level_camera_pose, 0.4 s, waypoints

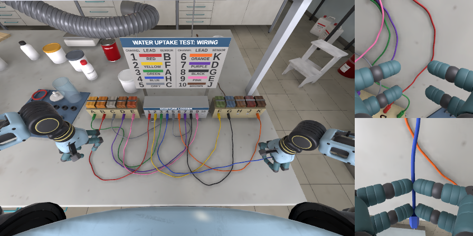R 374 581 184, 2 100 1, -17 0 98, 0, tips 19 -8 108, 19 7 108, -19 9 109, -19 -9 109. L -338 513 196, 0 100 0, -82 0 -57, 28, tips 19 22 109, 19 -22 109, -19 -22 109, -19 22 109. Base. Head 0 56. Camera 644, 0 83 56, 100 0 0
R593645296502600501483500598000t500500500i500500500m500500500r500500500 L416628299500600500418500443028t500500500i500500500m500500500r500500500 B500500500 E500500

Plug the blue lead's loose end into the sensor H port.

R588631305504600504436500577000t500502498i500498499m500496497r500504497
